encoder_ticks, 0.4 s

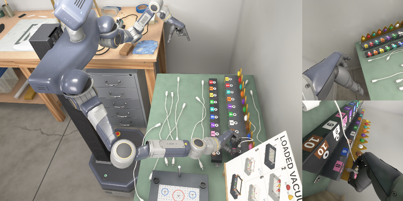R joints 41 70 -96 53 -21 13 22, 758 -235 95, 89 -16 -43, 20 98 5, 1, tips 17 34 106, 19 55 108, 6 45 63, -10 43 56, -22 42 51. L joints 74 64 -44 110 67 -100 28, 443 351 261, 4 -25 -97, -99 -17 0, 72, tips 15 12 123, 15 -106 124, 6 -44 74, -10 -40 66, -21 -39 60. Torso joints 554. Base. Camera 533 -791 1032, -18 64 -74, 98 15 -11
2513,2848,951,2652,1814,2199,2301,1,17,34,106,19,55,108,6,45,63,-10,43,56,-22,42,51,2895,2771,1547,3297,2815,913,2368,72,15,12,123,15,-106,124,6,-44,74,-10,-40,66,-21,-39,60,554,0,0,2048

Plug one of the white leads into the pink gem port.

2504,2828,982,2626,1769,2218,2315,0,18,39,104,20,49,105,6,45,63,-11,42,56,-21,41,51,2896,2769,1546,3297,2814,913,2367,72,15,12,123,15,-106,124,6,-43,75,-10,-40,66,-21,-39,60,555,0,0,2048
